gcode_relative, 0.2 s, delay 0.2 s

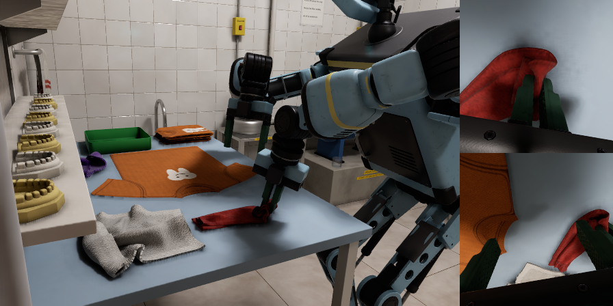R 504 -33 888, 19 16 -97, -66 75 -1, 90. L 500 129 787, 16 -17 -97, -68 69 -24, 9. Base. Camera 828 797 1129, -31 -91 -28, -95 32 3

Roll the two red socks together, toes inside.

T2 G91 G1 X0.2 Y-0.4 Z2.4 A1.2 B1.2 C0.0 S5.7
